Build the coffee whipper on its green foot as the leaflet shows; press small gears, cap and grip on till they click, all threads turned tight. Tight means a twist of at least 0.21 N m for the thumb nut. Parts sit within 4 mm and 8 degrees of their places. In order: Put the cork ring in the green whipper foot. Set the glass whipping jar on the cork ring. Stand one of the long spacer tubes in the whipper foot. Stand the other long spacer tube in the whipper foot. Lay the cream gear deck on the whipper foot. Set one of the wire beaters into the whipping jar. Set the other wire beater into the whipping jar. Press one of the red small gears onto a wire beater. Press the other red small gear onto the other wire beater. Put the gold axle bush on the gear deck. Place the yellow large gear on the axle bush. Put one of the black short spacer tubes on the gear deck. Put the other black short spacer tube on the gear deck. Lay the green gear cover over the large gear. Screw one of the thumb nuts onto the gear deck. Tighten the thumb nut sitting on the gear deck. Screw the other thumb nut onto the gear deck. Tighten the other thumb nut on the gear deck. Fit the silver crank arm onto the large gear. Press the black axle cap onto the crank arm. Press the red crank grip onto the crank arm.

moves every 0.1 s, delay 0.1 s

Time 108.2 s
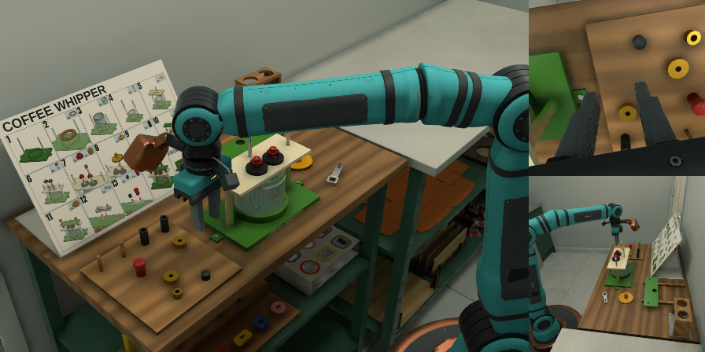C534 R471682469500600500437501422034

R471537449500506501500
R475534455499506500500
R480530462499505500500
R486524474
R492517483
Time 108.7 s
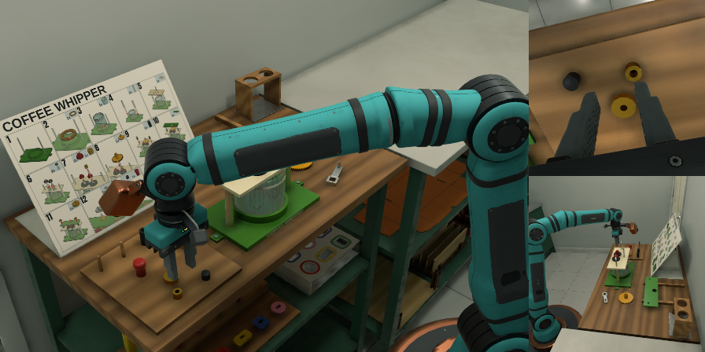C534 R461696452500600500432501427034

R497510492
hold
hold
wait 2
R501504499
R500509499
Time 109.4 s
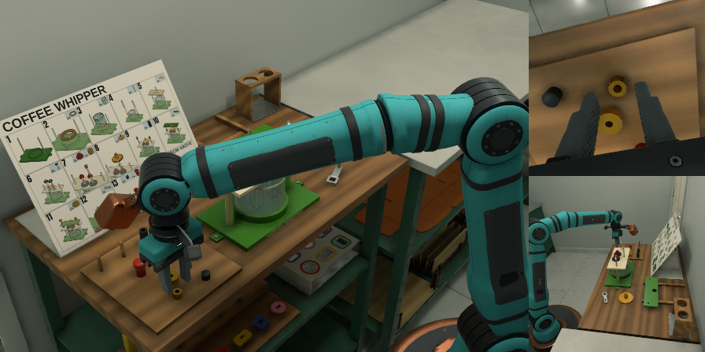C534 R459699450500600500431500427034

R500515499
R501517500
R501514500
R501510500
hold
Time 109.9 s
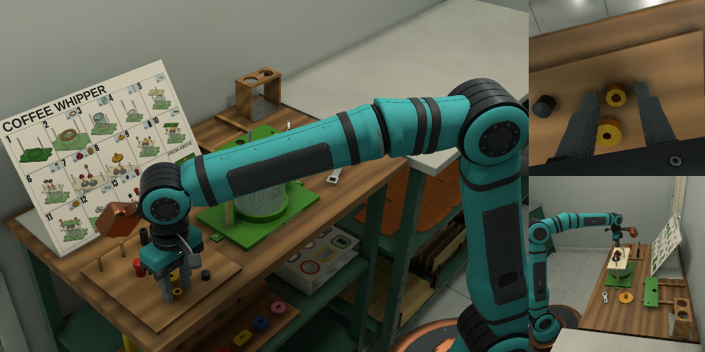C534 R459704450500600500431500427034

hold
hold
R502499500500500501475
hold
hold
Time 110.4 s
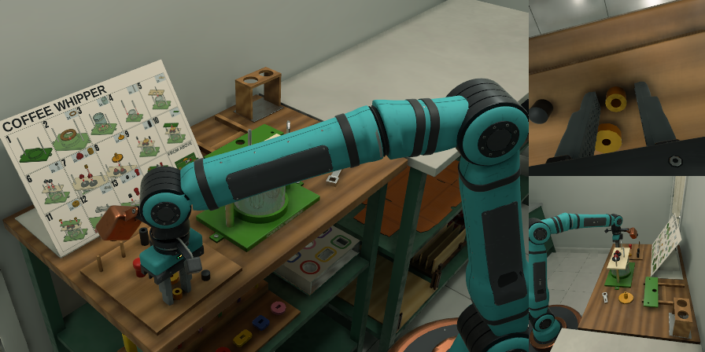C534 R459706450500600500431500427022

R501498499
R501497500
R502493502
R504487506
R507476513
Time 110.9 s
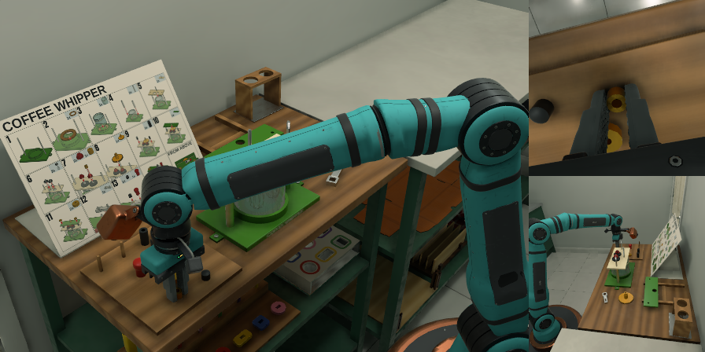C534 R459704451500600500431500427017

R511466522
R516455532
R519449541
R522445546
R523444549
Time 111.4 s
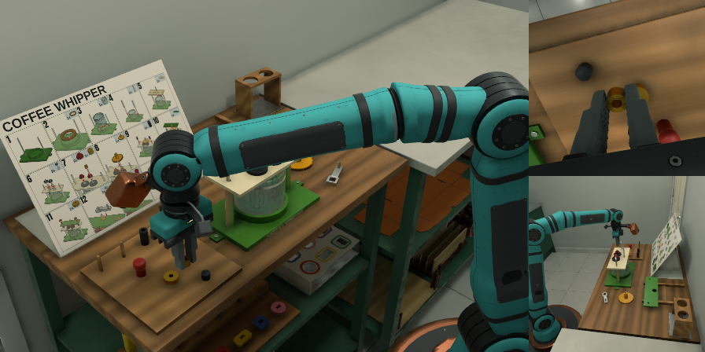C534 R465689463499600499431499427017

R524444549
R524443549
R524444550
R524445551
R525450553
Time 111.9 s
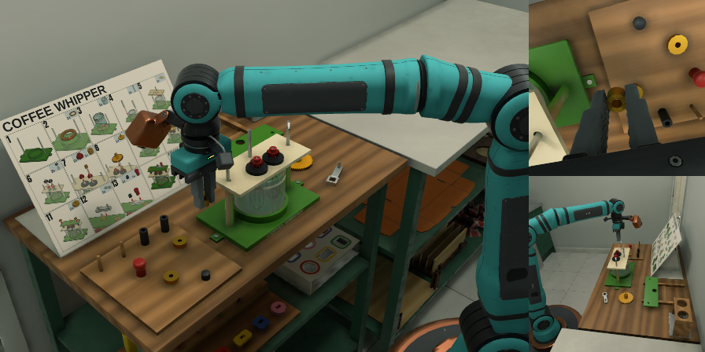C534 R474667482499600499431499427017

R526455555
R528465559
R530474563
R531483566
R531488566
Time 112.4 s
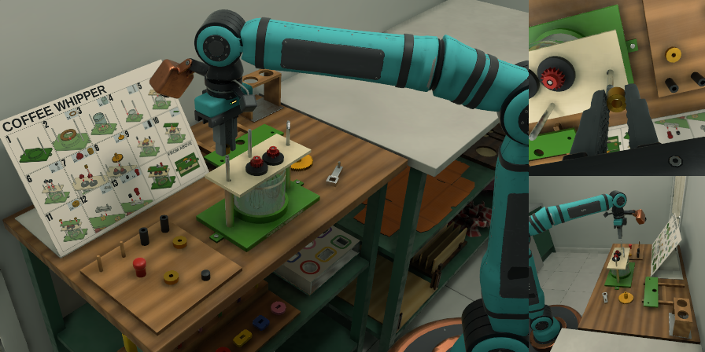C534 R484654505499600499431499427017

R528492559
R524497550
R517502535
R511504522
R506503511
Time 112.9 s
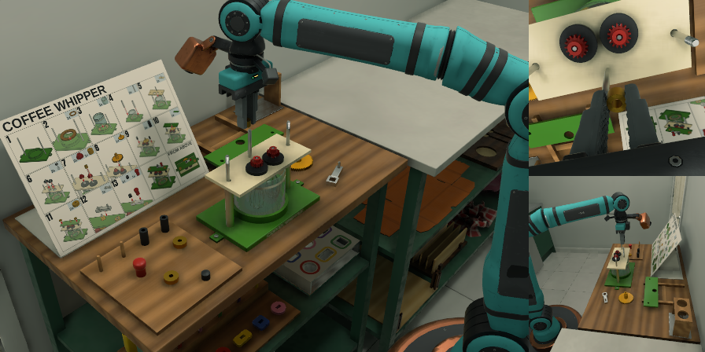C534 R493654523499600499431499427017

hold
hold
R502499501
R502499500
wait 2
R502501500
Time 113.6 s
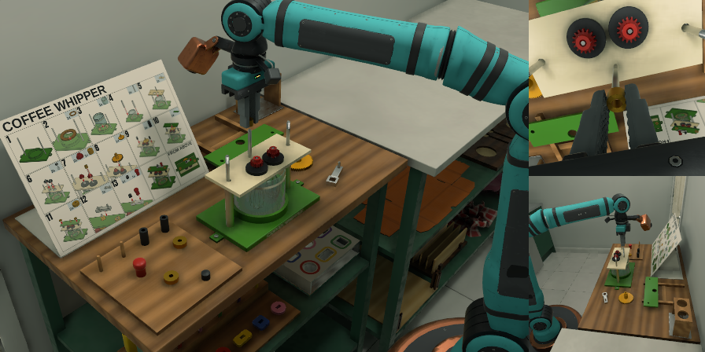C534 R493654524500600500431500427017

R502503501
R503507501
R503511501
R502517500
R502522500
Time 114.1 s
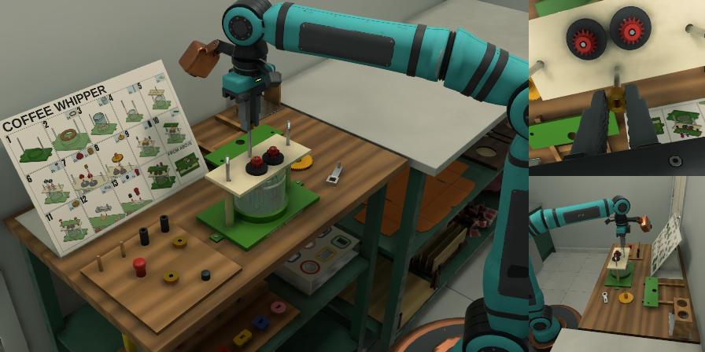C534 R494658525500600500431500427017

R501526500
R502530499
R502531500
R502531499
R502526500
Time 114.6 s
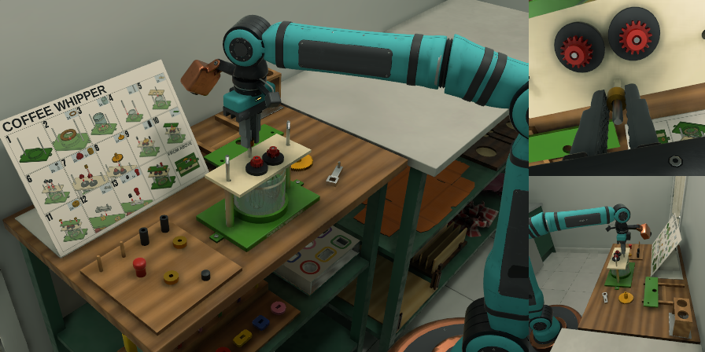C534 R494669524500600500431500427017

R501520500
R502512500
hold
hold
hold
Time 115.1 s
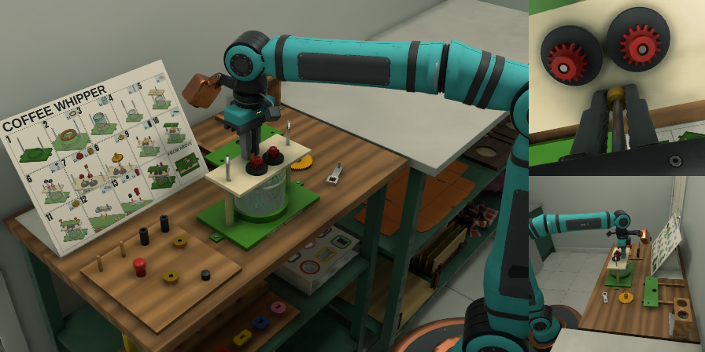C534 R494675524499600500431500427017

R502500500500500500511
hold
hold
R501498499
R501497499
R501492499
